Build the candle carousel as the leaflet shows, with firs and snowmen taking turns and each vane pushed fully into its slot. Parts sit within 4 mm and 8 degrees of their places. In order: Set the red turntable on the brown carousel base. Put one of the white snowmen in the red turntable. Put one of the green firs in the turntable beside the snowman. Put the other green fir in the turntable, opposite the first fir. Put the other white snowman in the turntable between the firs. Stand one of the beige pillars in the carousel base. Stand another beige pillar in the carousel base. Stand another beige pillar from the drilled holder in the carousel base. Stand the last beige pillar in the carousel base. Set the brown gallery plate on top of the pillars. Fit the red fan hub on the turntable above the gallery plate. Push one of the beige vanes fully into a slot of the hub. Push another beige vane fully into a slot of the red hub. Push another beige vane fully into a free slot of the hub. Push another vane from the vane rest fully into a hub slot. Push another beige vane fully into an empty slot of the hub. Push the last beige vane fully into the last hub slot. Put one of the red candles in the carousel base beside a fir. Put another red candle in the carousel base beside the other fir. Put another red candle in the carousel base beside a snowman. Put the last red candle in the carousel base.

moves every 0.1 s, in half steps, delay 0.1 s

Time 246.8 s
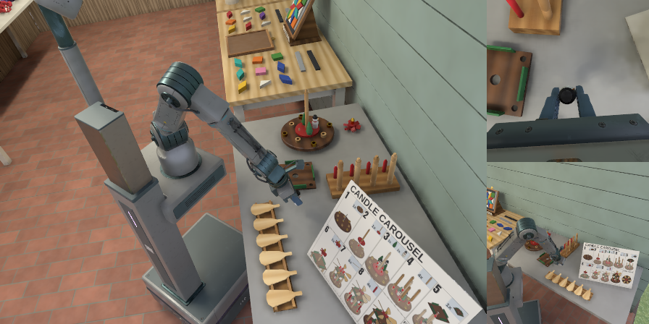C542 R517742461543590508520499402026e444615455

R512484610
R512486610
R513488609500502500500
R515490609
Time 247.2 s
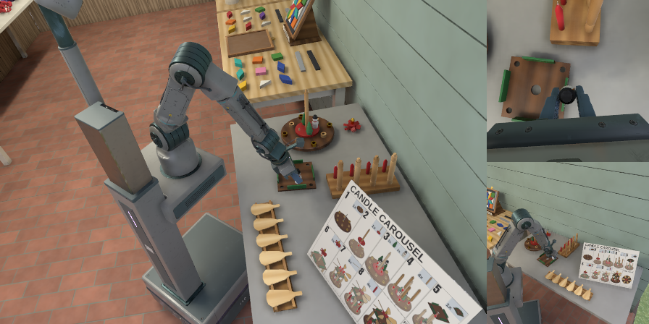C542 R520739483543590508519499402026e451609470

R514492611e528488580
R514492611502502501500e525492583
R513494609
R514496611
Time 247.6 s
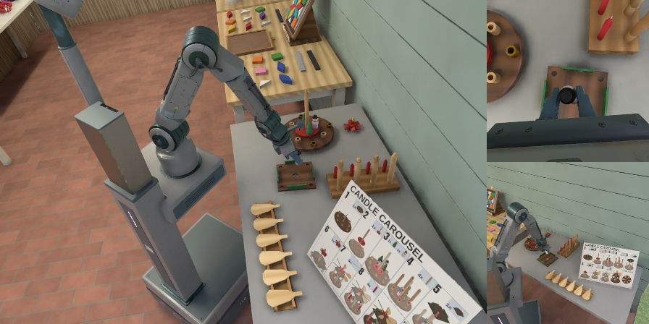C542 R523737506543590507517500401026e457607487

R514496611
R514498611500502500500
R513498604
R511498594
